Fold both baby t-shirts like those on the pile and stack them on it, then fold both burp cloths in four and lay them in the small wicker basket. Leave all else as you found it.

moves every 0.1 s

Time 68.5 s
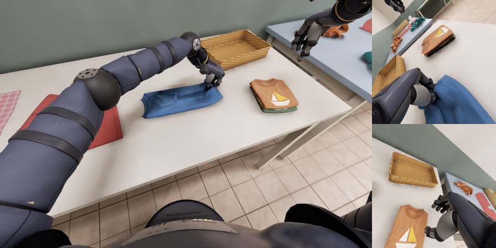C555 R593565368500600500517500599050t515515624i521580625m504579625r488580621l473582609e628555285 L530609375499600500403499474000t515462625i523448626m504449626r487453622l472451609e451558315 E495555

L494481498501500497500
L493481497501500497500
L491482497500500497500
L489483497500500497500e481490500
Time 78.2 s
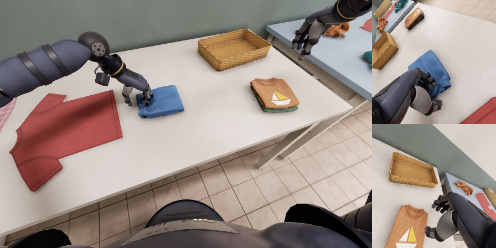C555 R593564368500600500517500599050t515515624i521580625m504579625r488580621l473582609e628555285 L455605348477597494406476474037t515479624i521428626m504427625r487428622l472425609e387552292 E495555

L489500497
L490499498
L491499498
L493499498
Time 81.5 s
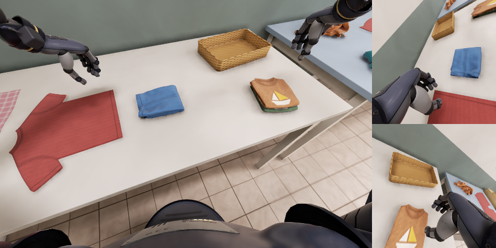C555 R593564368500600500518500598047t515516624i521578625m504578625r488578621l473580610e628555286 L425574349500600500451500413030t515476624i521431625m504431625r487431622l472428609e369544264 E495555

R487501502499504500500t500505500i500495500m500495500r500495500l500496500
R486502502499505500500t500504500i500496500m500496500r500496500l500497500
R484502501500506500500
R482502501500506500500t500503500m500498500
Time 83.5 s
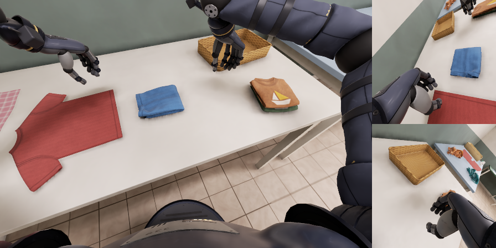C555 R529579368490599492579513560030t515524624i521569626m504569625r488569621l472572610e585535319 L425574349500600500451500413030t515476624i521431625m504431625r487431622l472428609e369544264 E495555

R451516495498515504500e454482509
R453517495498515504500e455483505
R457517495498513504500e456487503
R461517495499512504500e462498503
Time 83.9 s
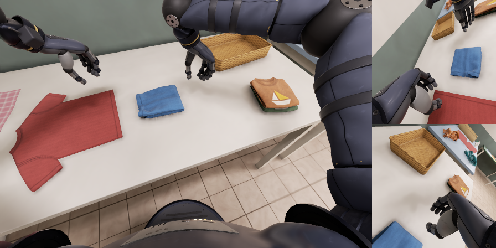C555 R508587366482598491589520541030t515524624i521569626m504569625r488569621l472572610e564528322 L425574349500600500451500413030t515476624i521431625m504431625r487431622l472428609e369544264 E495555

R467517495499510503500
R473516495499508503500
R480514497500506502500
R487513498500503501500
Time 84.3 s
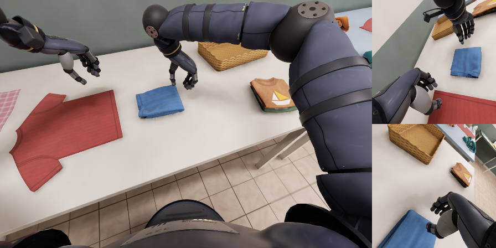C555 R495594364478597493593523528030t515524624i521569626m504569625r488569621l472572610e553533323 L425574349500600500450500413030t515476624i521431625m504431625r487431622l472428609e369544264 E495555

R492512498500501501500
R496511498
R498510499
R499509500
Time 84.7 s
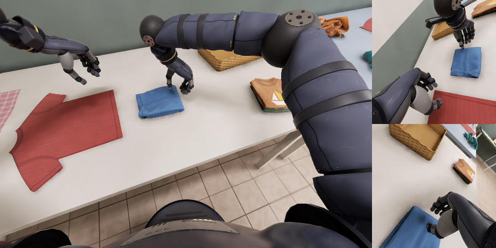C555 R493599364477597493593524527030t515524624i521569626m504569625r488569621l472572610e550536324 L425574349500600500450500413030t515476624i521431625m504431625r487431622l472428609e369544264 E495555

R499507500
R499506500
R500506500
R501505499
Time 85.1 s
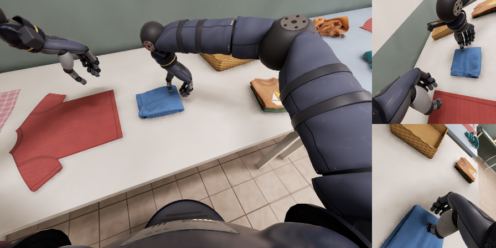C555 R492602364477597493593524527030t515524624i521569626m504569625r488569621l472572610e550537324 L425574349500600500451500413030t515476624i521431625m504431625r487431622l472428609e369544264 E495555

hold
hold
R500500500
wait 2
R500501500
R500503500
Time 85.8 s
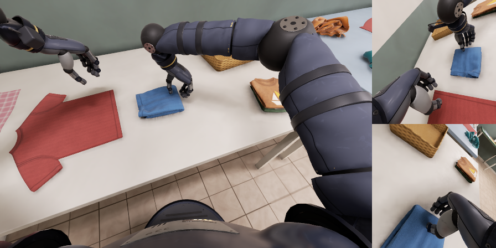C555 R492604364477597493593524527030t515524624i521569626m504569625r488569621l472572610e550538324 L425574349500600500451500413030t515476624i521431625m504431625r487431622l472428609e369544264 E495555

R500505499
R500507499
R500507499
R499507499
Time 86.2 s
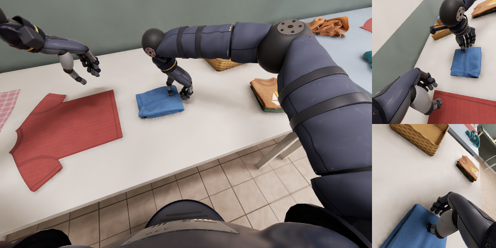C555 R492606363477597493593524527030t515524624i521569626m504569625r488569621l472572610e550539324 L425574349500600500451500413030t515476624i521431625m504431625r487431622l472428609e369544264 E495555

R499507499
R500506500
R500505500
R500504499
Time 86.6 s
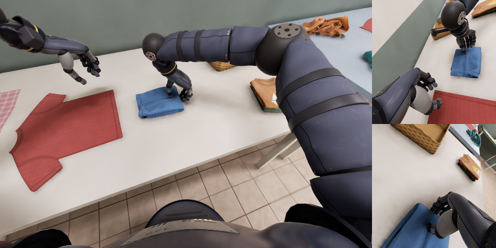C555 R492609363477597493593524527030t515524624i521569626m504569625r488569621l472572610e550541324 L425574349500600500450500413030t515476624i521431625m504431625r487431622l472428609e369544264 E495555

hold
hold
hold
R500501500500500499500t500505500i500494500m500495500r500496500l500496500
R499501500
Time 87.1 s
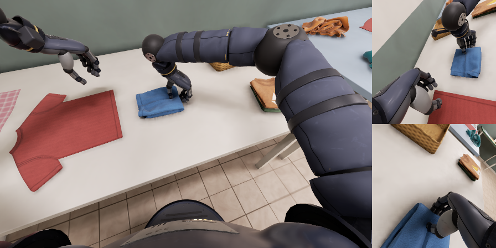C555 R492610363478597493593523528025t515526624i521566626m504566626r488567621l472570610e549541324 L425574349500600500450500413030t515476624i521431625m504431625r487431622l472428609e369544264 E495555

R498501499500500499500i500494500m500494500r500496500l500495500
R499500499500500498500t500504500i500494500m500494500r500496500l500495500
R499500499501500498500t500504500i500494500m500494500r500496500l500494500
R498501499t500504500i500493499m500494499r500496500l500494500
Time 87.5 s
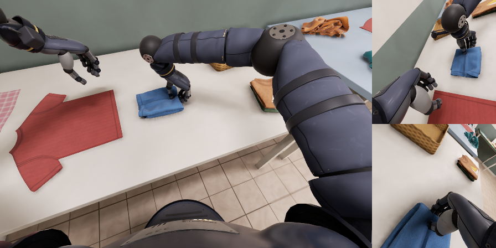C555 R491610363480598494594521528015t515530625i521559626m504559626r488562621l472564610e548541324 L425574349500600500450500413030t515476624i521431625m504431625r487431622l472428609e369544264 E495555

R498501499500500499500t500505500i500493499m500494499r500496500l500494500
R499501499500500498500t500505500i500493500m500494500r500496500l500494500
R499501499t500506500m500495500r500496500l500494500
R498501499501500499500t500507500i500493499m500494500r500495500l501494500
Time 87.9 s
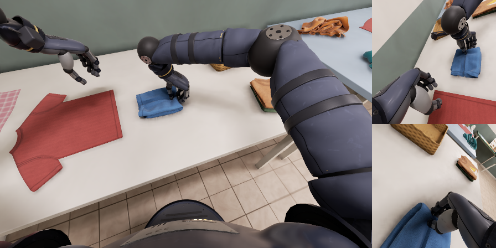C555 R491610363482598495594519528007t515532625i521554627m504554626r488558621l472556610e546541324 L425574349500600500450500413030t515476624i521431625m504431625r487431622l472428609e369544264 E495555

R498502499501500498500t500508499i500492498m500494499r500495500l501494499
Rt500504499m500493499r500495500l500494499
Rt500510497i499494498m500497498r500492500
R499502500t501518494i498491496m501496497
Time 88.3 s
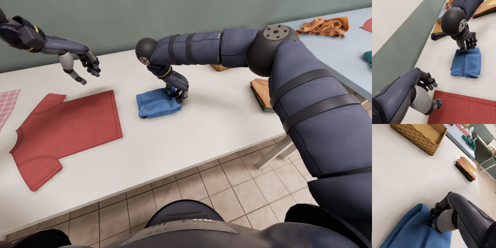C555 R490610362483598495594518528003t515533626i522551626m504550626r487550622l472550609e545541324 L425574349500600500450500413030t515476624i521431625m504431625r487431622l472428609e369544264 E495555

Rt502526491i498487495m501495497
Rt503526490i498486494
hold
hold
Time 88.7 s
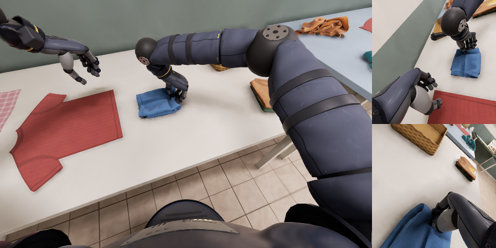C555 R490610362483598495594518528001t514535625i518551626m504550625r487548622l472549609e545541324 L425574349500600500451500413030t515476624i521431625m504431625r487431622l472428609e369544264 E495555

Rt503525491
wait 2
R500500499500500499500
R499497499500500498500
R498494499500500497500
